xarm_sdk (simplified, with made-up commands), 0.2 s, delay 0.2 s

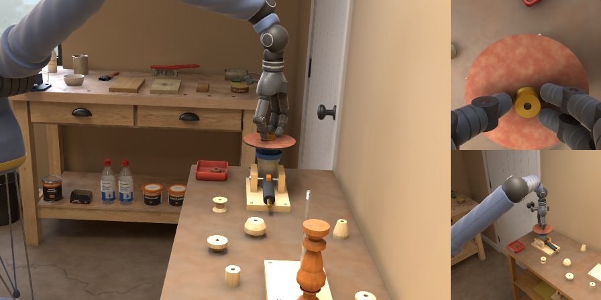R 486 -891 1053, 1 -1 -100, 100 4 1, 30, tips 0 -27 176, 15 25 178, -15 25 178. Base. Camera -795 -1697 1504, 76 57 -32, 61 -79 4
arm.set_servo_cartesian([486.3, -891.0, 1052.5, 179.7, 0.4, 92.3])
arm.set_gripper_position(166)
arm.move_thumb(0.0, -27.1, 176.2)
arm.move_index(15.2, 25.1, 178.1)
arm.move_middle(-15.2, 25.2, 178.1)
base.move(0.0, 0.0, 0.0)

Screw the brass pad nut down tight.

arm.set_servo_cartesian([487.7, -893.0, 1052.3, 179.9, 0.1, 141.2])
arm.move_thumb(0.0, -26.5, 176.2)
arm.move_index(15.2, 24.9, 178.0)
arm.move_middle(-15.2, 25.0, 178.0)
base.move(0.1, 0.0, 0.0)
